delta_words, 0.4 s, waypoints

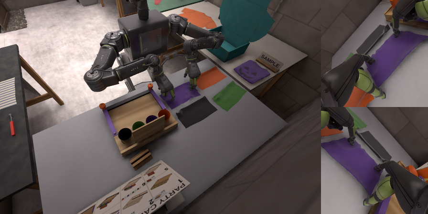R 45 687 564, -3 100 5, 72 5 -69, 96, tips 15 -10 123, 24 103 125, 6 103 126, -10 40 66, -21 39 59. L 193 689 661, -2 100 4, -31 -5 95, 96, tips 15 10 124, 24 -103 125, 6 -103 125, -10 -41 66, -22 -39 60. Base. Camera 725, 1 83 56, 100 -1 0

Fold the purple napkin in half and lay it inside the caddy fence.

R left 1 down 13 away 4t500500501i500501500m500500500r500500500l500500500 L left 3 down 11 away 3t500500500i500500500m500500500l501500500
